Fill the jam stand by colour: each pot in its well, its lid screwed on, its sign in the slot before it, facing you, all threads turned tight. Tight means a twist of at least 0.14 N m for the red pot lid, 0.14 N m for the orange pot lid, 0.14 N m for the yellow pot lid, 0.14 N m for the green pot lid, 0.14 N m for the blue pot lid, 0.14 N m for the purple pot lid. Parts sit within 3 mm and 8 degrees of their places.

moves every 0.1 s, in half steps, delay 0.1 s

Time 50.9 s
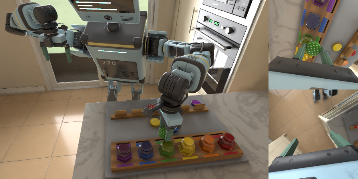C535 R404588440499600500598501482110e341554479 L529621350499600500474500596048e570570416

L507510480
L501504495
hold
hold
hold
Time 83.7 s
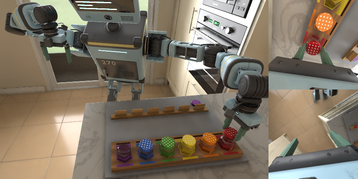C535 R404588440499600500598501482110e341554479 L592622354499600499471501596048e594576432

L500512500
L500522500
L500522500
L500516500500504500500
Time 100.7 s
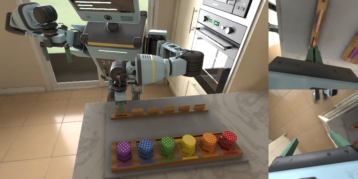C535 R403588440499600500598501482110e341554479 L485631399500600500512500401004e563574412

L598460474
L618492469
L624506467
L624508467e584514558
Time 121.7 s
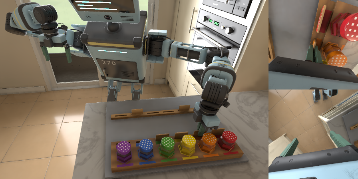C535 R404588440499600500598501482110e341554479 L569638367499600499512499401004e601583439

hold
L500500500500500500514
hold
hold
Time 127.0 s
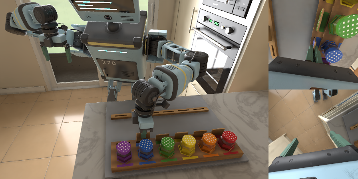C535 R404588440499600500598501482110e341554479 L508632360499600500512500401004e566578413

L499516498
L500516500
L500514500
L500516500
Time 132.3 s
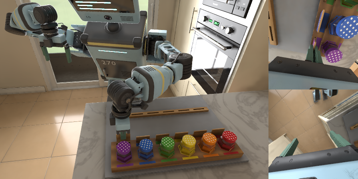C535 R404588440499600500598501482110e341554479 L488632357499600500512500401004e548578407

hold
hold
L498508501
L498514501
L500516500
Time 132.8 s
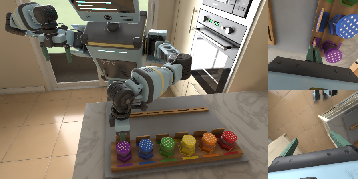C535 R404588440499600500598501482110e341554479 L488634357499600500512500401004e548579407

L500514500
L500516500
L500516500
L502510499
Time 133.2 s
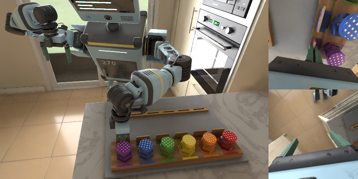C535 R404588440499600500598501482110e341554479 L487637357499600500512500401004e548580407

hold
L500502500
hold
L500502500500500500514
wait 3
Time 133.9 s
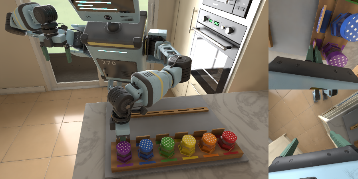C535 R404588440499600500598501482110e341554479 L488638357499600500512500401004e548581407

hold
hold
L500494500
L500474500
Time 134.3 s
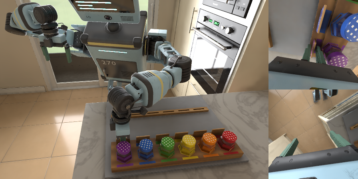C535 R404588440499600500598501482110e341554479 L488638357499600500512500401018e548581407

L498450501500500500503
L497418511e500454504
L497398527500500500512e505442509
L492404562e524448514
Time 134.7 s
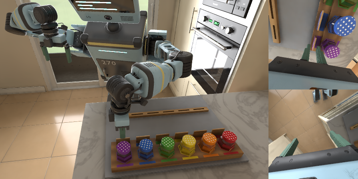C535 R404588440499600500598501482110e341554479 L487621360499600500512500401033e548572408

L487428595500500500512e534460515
L486440609e535464517
L486452609502500499505e528470516
L487462586e517472513
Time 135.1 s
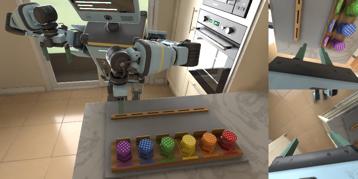C535 R404588440499600500598501482110e341554479 L484607382499600499512499401050e556564412

L493476557e509482508
L495488528
L498496508
hold
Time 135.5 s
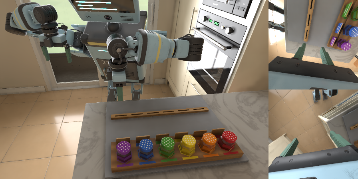C535 R404588440499600500598501482110e341554479 L484604390500600500512500401050e557561413

hold
hold
hold
hold
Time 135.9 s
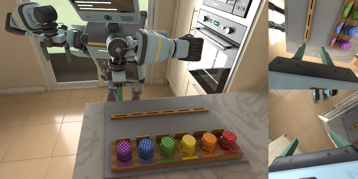C535 R404588440499600500598501482110e341554479 L483604390500600500512500401050e557561413

hold
hold
hold
hold
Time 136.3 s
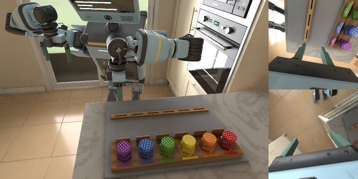C535 R404588440499600500598501482110e341554479 L483604390500600500512500401050e557561413

done
